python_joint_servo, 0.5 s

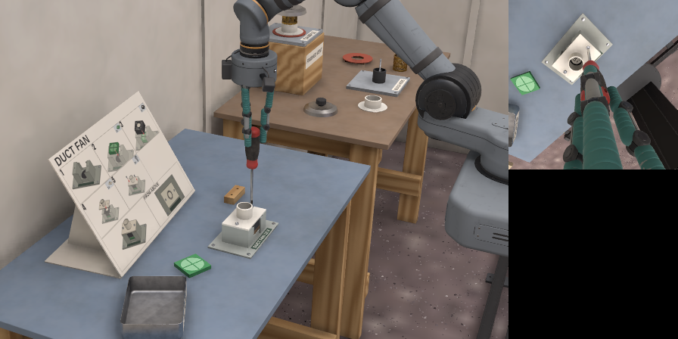R joints 17 -12 40 81 -19 69 -21, 639 -81 1065, 0 0 -100, -5 -100 0, 31. Torso joints 875. Base. Camera 2 1384 1792, 35 -82 -45, -91 -40 2
arm.servo_j([0.295, -0.211, 0.699, 1.410, -0.333, 1.211, -0.363])
arm.gripper.move(0.031)
torso.move(0.875)
base.move(0.000, 0.000, 0.000)

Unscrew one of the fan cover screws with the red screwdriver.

arm.servo_j([0.155, -0.022, 0.695, 1.418, -0.334, 1.203, 0.750])
arm.gripper.move(0.000)
